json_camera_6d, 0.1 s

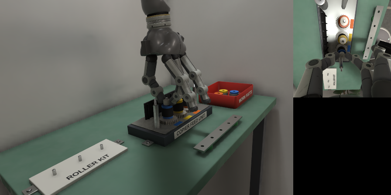R 54 -3 585, 13 96 26, 74 8 -67, 15, tips 0 -20 175, 30 96 176, 0 18 178, -30 95 176. Camera 276, -9 -95 -30
{"arm": {"position": [0.054, -0.003, 0.585], "rotation": [0.663, -0.280, 0.695, 0.738, 0.083, -0.670], "gripper": 0.015, "thumb": [0.000, -0.020, 0.175], "index": [0.030, 0.096, 0.176], "middle": [0.000, 0.018, 0.178], "ring": [-0.030, 0.095, 0.176]}}

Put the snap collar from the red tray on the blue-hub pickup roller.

{"arm": {"position": [0.054, -0.001, 0.585], "rotation": [0.662, -0.281, 0.695, 0.738, 0.082, -0.670], "gripper": 0.020, "thumb": [0.000, -0.023, 0.175], "index": [0.030, 0.096, 0.176], "middle": [0.000, 0.021, 0.177], "ring": [-0.030, 0.095, 0.176]}}
